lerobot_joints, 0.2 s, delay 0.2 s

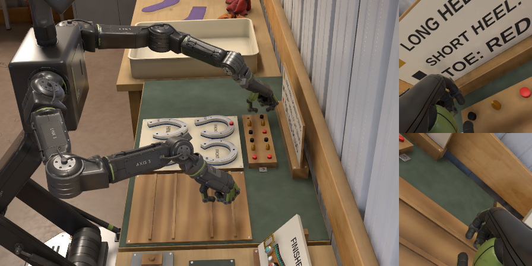R joints 60 71 -65 99 61 -55 33, 528 -392 48, 1 -1 -100, 100 0 1, 13, tips 18 27 106, 18 67 108, 6 44 74, -10 40 66, -21 39 59. L joints 83 14 -92 50 59 -58 54, 703 118 33, -1 -1 -100, -99 -13 1, 16, tips 17 -25 106, 18 -69 108, 6 -44 74, -10 -40 66, -22 -40 57. Torso joints 383. Base. Camera 483 -1626 1076, 0 84 -54, 100 -2 -4
{"right_j1.pos": 60.3, "right_j2.pos": 71.2, "right_j3.pos": -65.1, "right_j4.pos": 99.2, "right_j5.pos": 60.5, "right_j6.pos": -55.3, "right_j7.pos": 32.7, "right_grip.pos": 14, "right_thumb_x.pos": 17.7, "right_thumb_y.pos": 27.1, "right_thumb_z.pos": 106.3, "right_index_x.pos": 17.7, "right_index_y.pos": 66.7, "right_index_z.pos": 108.2, "right_middle_x.pos": 6.5, "right_middle_y.pos": 43.7, "right_middle_z.pos": 73.8, "right_ring_x.pos": -10.1, "right_ring_y.pos": 40.1, "right_ring_z.pos": 66.0, "right_little_x.pos": -21.2, "right_little_y.pos": 39.2, "right_little_z.pos": 59.4, "left_j1.pos": 82.9, "left_j2.pos": 14.0, "left_j3.pos": -92.1, "left_j4.pos": 49.7, "left_j5.pos": 58.7, "left_j6.pos": -57.8, "left_j7.pos": 53.6, "left_grip.pos": 17, "left_thumb_x.pos": 17.0, "left_thumb_y.pos": -25.1, "left_thumb_z.pos": 106.2, "left_index_x.pos": 17.8, "left_index_y.pos": -68.8, "left_index_z.pos": 108.3, "left_middle_x.pos": 6.1, "left_middle_y.pos": -43.7, "left_middle_z.pos": 74.0, "left_ring_x.pos": -10.3, "left_ring_y.pos": -40.1, "left_ring_z.pos": 66.0, "left_little_x.pos": -21.8, "left_little_y.pos": -39.9, "left_little_z.pos": 57.3, "t1.pos": 382.7, "forward.pos": 0.0, "left.pos": 0.0, "turn_left.pos": 0.0}

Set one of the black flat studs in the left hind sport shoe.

{"right_j1.pos": 60.5, "right_j2.pos": 71.3, "right_j3.pos": -64.9, "right_j4.pos": 99.3, "right_j5.pos": 60.8, "right_j6.pos": -55.6, "right_j7.pos": 32.6, "right_grip.pos": 13, "right_thumb_x.pos": 17.6, "right_thumb_y.pos": 27.2, "right_thumb_z.pos": 106.2, "right_index_x.pos": 17.8, "right_index_y.pos": 66.1, "right_index_z.pos": 108.2, "right_middle_x.pos": 6.5, "right_middle_y.pos": 43.4, "right_middle_z.pos": 73.6, "right_ring_x.pos": -10.1, "right_ring_y.pos": 40.1, "right_ring_z.pos": 65.9, "right_little_x.pos": -20.9, "right_little_y.pos": 38.9, "right_little_z.pos": 59.5, "left_j1.pos": 82.3, "left_j2.pos": 12.9, "left_j3.pos": -94.9, "left_j4.pos": 47.1, "left_j5.pos": 59.9, "left_j6.pos": -54.6, "left_j7.pos": 53.8, "left_grip.pos": 15, "left_thumb_x.pos": 17.0, "left_thumb_y.pos": -25.8, "left_thumb_z.pos": 106.6, "left_index_x.pos": 17.6, "left_index_y.pos": -68.2, "left_index_z.pos": 107.9, "left_middle_x.pos": 6.6, "left_middle_y.pos": -43.5, "left_middle_z.pos": 74.0, "left_ring_x.pos": -10.3, "left_ring_y.pos": -40.2, "left_ring_z.pos": 66.3, "left_little_x.pos": -21.8, "left_little_y.pos": -39.9, "left_little_z.pos": 59.3, "t1.pos": 380.4, "forward.pos": -0.1, "left.pos": -0.1, "turn_left.pos": 0.0}
